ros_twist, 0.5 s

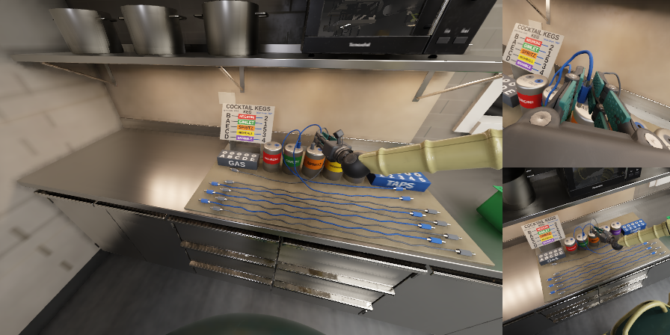R 846 -208 265, 96 29 -6, 28 -96 -8, 18. Base. Camera 136 10 604, 80 10 -60, 13 -99 0

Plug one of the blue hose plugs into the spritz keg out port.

twist: {linear: {x: 0.112, y: -0.068, z: -0.059}, angular: {x: -0.07, y: -0.13, z: 0.05}}
gripper: {position: 0.000}
cmd_vel: {linear: {x: 0.000, y: 0.000}, angular: {z: 0.000}}
